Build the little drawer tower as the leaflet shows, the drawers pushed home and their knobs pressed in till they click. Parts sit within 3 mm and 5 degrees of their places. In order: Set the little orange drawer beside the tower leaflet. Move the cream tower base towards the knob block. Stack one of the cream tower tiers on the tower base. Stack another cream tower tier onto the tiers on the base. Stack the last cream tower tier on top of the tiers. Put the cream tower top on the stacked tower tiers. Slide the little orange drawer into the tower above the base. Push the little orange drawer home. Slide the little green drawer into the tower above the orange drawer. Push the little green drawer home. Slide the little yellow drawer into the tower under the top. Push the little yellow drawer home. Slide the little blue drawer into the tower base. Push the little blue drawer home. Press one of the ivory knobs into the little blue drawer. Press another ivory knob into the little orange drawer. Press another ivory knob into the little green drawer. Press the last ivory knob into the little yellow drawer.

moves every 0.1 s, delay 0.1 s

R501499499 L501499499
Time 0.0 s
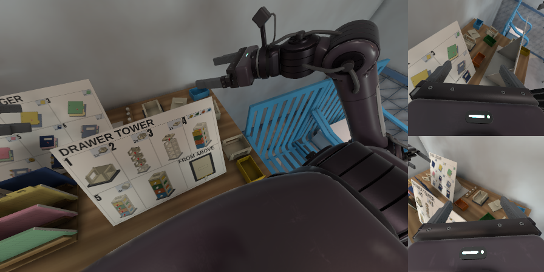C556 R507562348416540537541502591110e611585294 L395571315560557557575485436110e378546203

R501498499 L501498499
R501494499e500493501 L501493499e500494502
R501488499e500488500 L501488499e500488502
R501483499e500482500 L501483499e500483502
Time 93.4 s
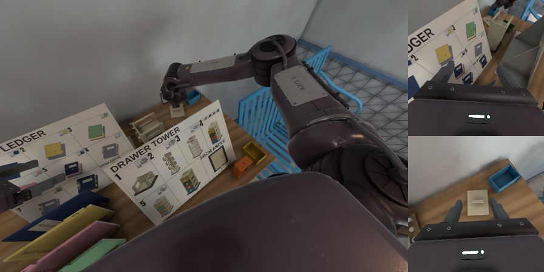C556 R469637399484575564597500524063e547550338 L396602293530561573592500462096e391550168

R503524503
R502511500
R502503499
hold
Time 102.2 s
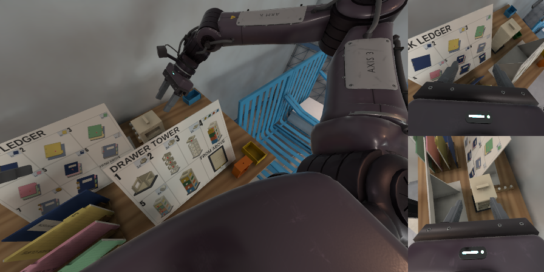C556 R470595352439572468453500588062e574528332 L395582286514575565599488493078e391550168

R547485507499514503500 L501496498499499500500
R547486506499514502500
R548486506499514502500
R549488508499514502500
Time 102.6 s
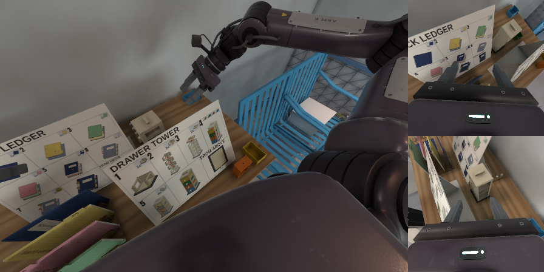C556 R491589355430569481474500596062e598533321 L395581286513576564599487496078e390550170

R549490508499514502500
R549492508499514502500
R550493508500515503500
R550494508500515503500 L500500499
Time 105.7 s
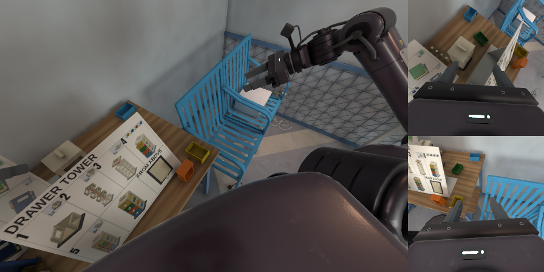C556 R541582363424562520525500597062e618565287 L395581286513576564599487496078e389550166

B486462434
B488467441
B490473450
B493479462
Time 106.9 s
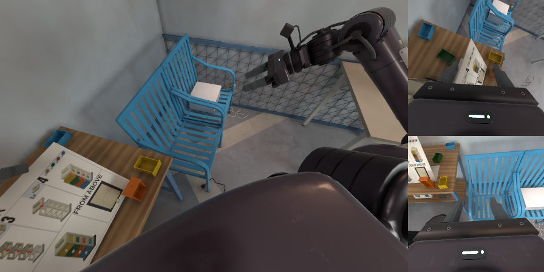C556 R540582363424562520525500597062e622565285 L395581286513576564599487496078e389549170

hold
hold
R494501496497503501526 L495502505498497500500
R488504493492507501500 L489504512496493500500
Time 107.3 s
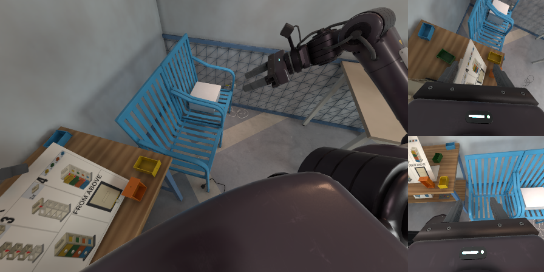C556 R540582363424562520526501597062e622565285 L394581286512576564599487496078e389550170

R480508490487511502500 L481507521493489500500
R472512486482515503500 L473509529490485501500
R464515482476520504500e498502505 L469511535487482501500
R459517479472524505500 L468512538487480500500e484485570
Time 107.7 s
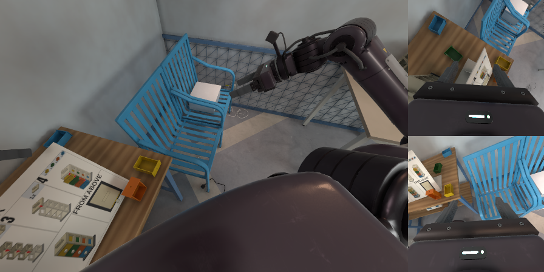C556 R532586359425563520540519589087e622565285 L387584295503582557598488513078e382547185

R457518477471526506500 L468513539487479499500e492478568
R456518476471526506500e498478517 L467511537487479499500e499474568
R457518476472526505500e495466524 L469510536487480498500e508471569
R458518477472525505500e489466531 L470511535488481496500e517470569
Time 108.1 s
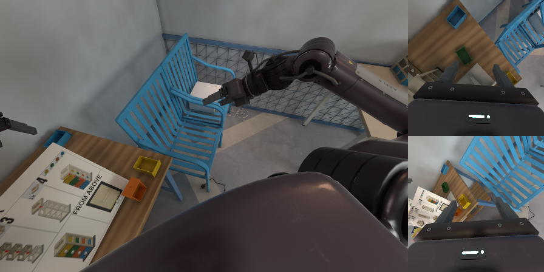C556 R510595349428566520567559546088e621561290 L371591314489593535588493547078e378539214

R460517477474525505500e484472534 L473510531490483496500e523475565
R463516477476524505500 L476508527492485496500e528482562
R464516473476524505500 L480508521493486496500e532491561
R464517468474525505500e467481540 L484511516494488496500e535503558
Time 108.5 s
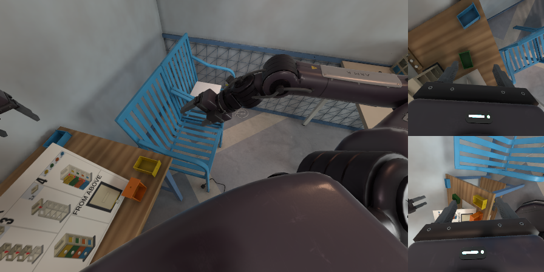C556 R493603339430569520569572494088e615548304 L360595328490598517573496568078e387528242

R465517464474526505500 L489515510495489497500e536514555
R466517460474527505500 L492519505495490497500e536525549
R468516459475527505500 L497522499496492497500e527524534
R469517457475526505500 L502524494497493498500e509515512
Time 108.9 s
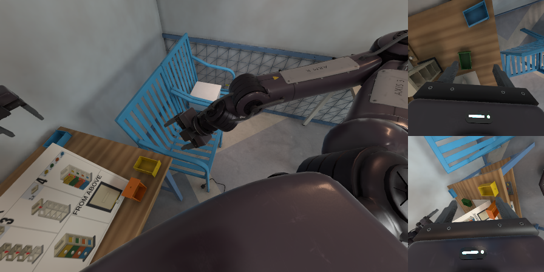C556 R479610326433571520554566447088e599541321 L355602332493600508562498578078e402532264

R470517456475527505500 L505530485497493498500e489507492
R470517457476527505500 L508535477498495498500
R470517457476527504500 L512538473498496498500
R470517458476527504500 L515540471499496498500
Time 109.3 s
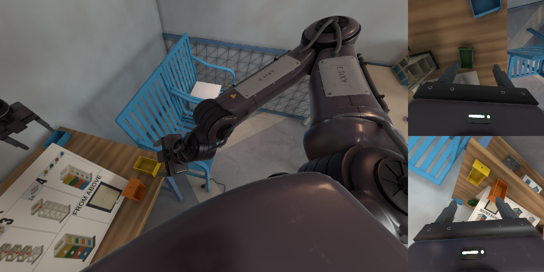C556 R464619305435574520515538409088e571540335 L358617326497600502554500584078e399535261

R472515461478525504500 L517540471499497498500
R477513466481522504500e444521495 L517539471499497498500
R484510474485517503500 L516533476
R490506482490512502500 L512524482500499499500
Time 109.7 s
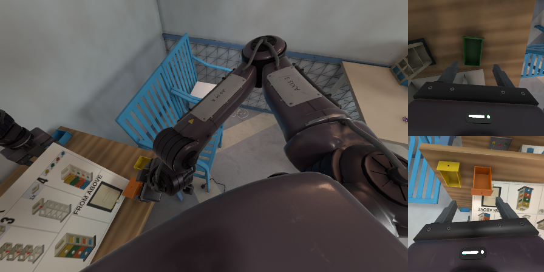C556 R453625290438576519480508402088e541550337 L365635314499600500549500587078e388540248

R496503490494507501500 L508513490500499499500
R499501496 L504504495
hold
hold
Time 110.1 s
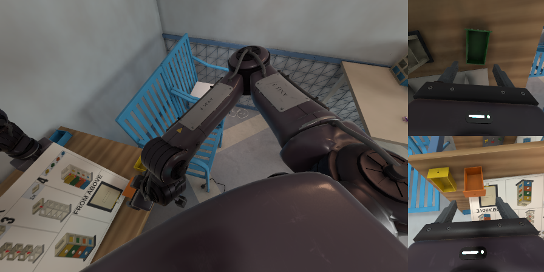C556 R450627287439577518471500404088e534554336 L367640310500600500549500587078e385543243

L501499499
hold
hold
R502499499
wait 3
L501508499
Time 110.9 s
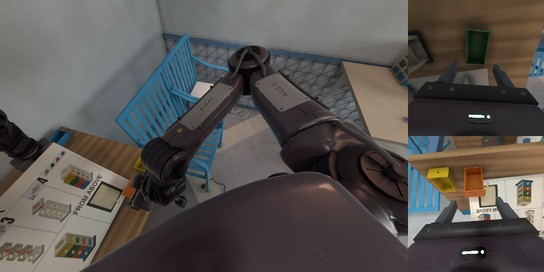C556 R450627287439577518471500404088e533554335 L367640310500600500549500587078e385543243

L501517499
L502525499
L502528500500499501500
L501526500
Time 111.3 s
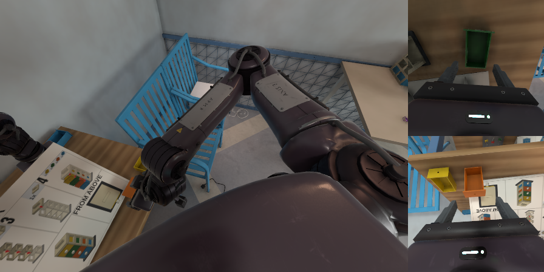C556 R450627287439577518471500404088e533554336 L367647310501600500549500587078e386547245

L501520499
L502515499
L502512499
L501506499
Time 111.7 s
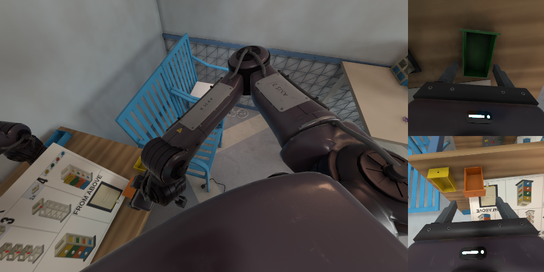C556 R450627287439577518471500404088e534554335 L367657310500600500548500588078e387553247

L501501499
hold
L502498499500500500460
L501498499500500500460
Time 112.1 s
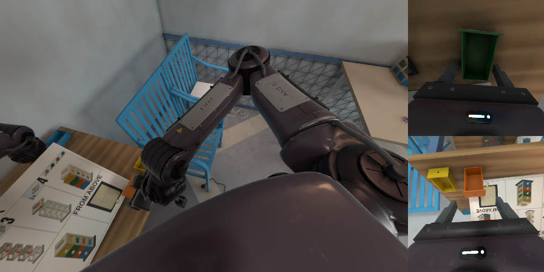C556 R450627286439577518471500404088e533554335 L367659310500600500548500588078e387554247

L501499500500500500460
hold
hold
L502499499500500501460
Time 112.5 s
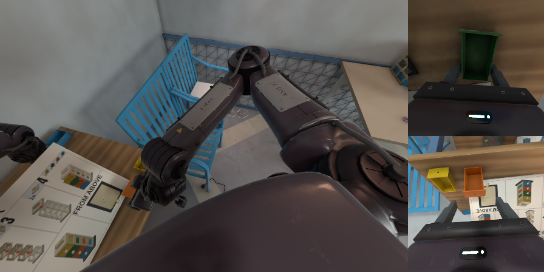C556 R450627287439577518471500404088e533554335 L367659311500600500548500588064e387554248

L502499499500500501490
L501499499500500500490
L501499499500500500490
hold
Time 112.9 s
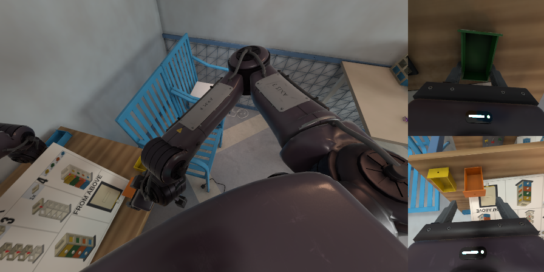C556 R450627287439577518471500404088e533554336 L367659311500600500548500588057e387554248

hold
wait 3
R496506503
R491513507
R486519508500501500500
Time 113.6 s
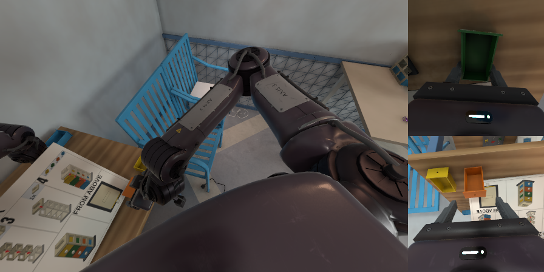C556 R449629288439577518471500404088e534555336 L367659311500600500548500588057e387554248

R483521506e493509497
R484520504e491506496
R487516503
R490513503
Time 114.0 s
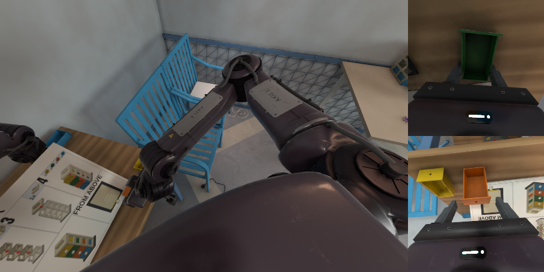C556 R441638290439577519470500404088e531559334 L367660310500600500548500588057e388554248

R494509502
R497504501
R500501500
hold
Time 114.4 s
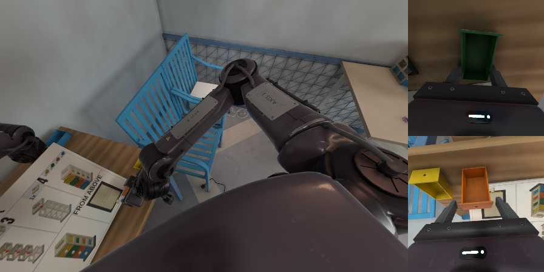C556 R438642291439577519471500404088e529561333 L367660310500600500548500588057e387554248

R502499499500500501460
R501499499500500501460
R501499499500500500460
hold
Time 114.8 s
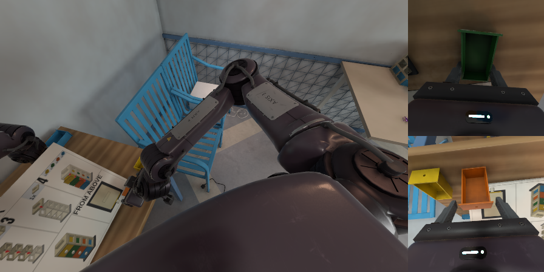C556 R438642291438576519471500404088e530561334 L367660310500600500548500588057e387554248

R501500499500500500460
R501500500500500500460
R502500500500500500490
R502500500500500500490
R501500499500500500490
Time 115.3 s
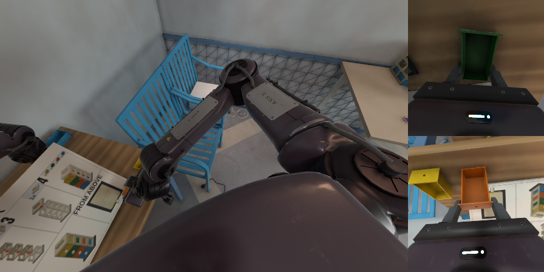C556 R438642291438577519470500404067e530561334 L367660311500600500548500588057e387554248

hold
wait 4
R502490500 L501488499
R502479500501499500500e501490502 L501476500
R502471501502497500500e501482502 L499463504500501501500
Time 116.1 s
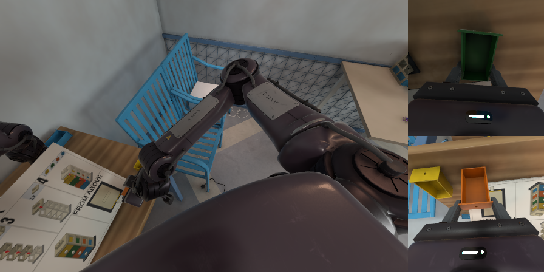C556 R439639291439577519471500404067e530560333 L367656310499600500548500588057e387553247

R502469501504493499500 L496455509501503502500
R504473505509486498500 L492454516502505503500
R506479508514478497500 L489459520502506504500
R507483510517471496500 L490465517503507505500
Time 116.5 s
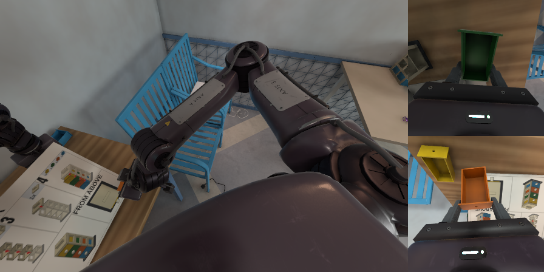C556 R439628293438576517483508402067e532552335 L364640315497600502552500586057e387544247

R508483512519468496500e522471504 L492468508505509505500
R508483511520467497500e523471502 L493470497507511506500
R508483510521466497500e522474500 L493469489508513507500
R509483510521466498500e524477499 L494469481510516509500
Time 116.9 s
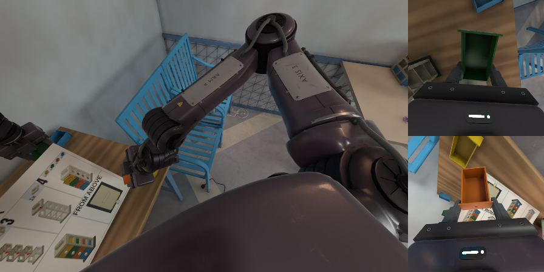C556 R443620298436577508535538414067e541539336 L359625318489599512565498576057e386537242

R509483511521466499500 L496467475512518510500
R509483512521466499500 L498466469514520510500
R509483512521467500500 L499464466515522510500
R508483512521466501500e518483495 L500463463516524509500
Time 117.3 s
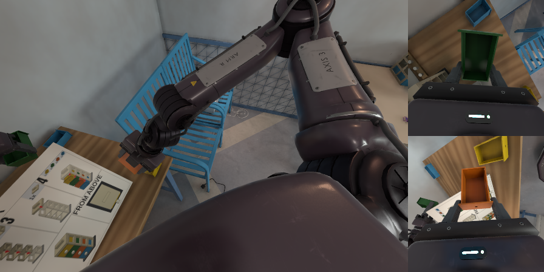C556 R446613303436577499570557458067e551530335 L357610307481592535584497554057e379534214

R508484512521466501500e516482494 L501463463517524508500
R509483512521466502500e517485494 L501463463518524506500
R509484512520466503500e516488494 L501463464519523504500
R509484513520466503500e513487493 L502466467517521503500
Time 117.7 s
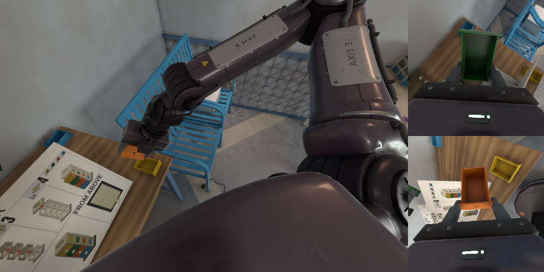C556 R449606309437577490576563517067e559522334 L357594291489576564598498519057e385549180

R509484513520466504500e511487493 L502472472514518502500
R509483513520466505500 L502479480510514501500
R509483512520466506500 L502486487506509501500
R509484512520466506500 L501493493503504500500
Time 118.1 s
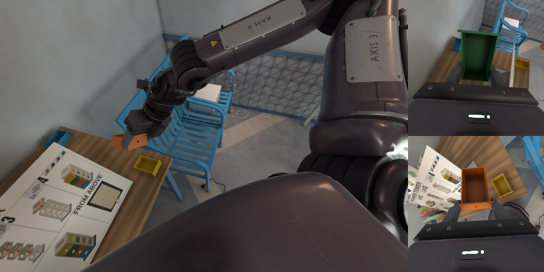C556 R453599314440578482549554569067e565517330 L357583281504563578600500495057e393562168

R510484512520466506500
R510483512519466507500e506495496 L501499499500500500500
R509483511518466508500
R509483512518466509500e503498498
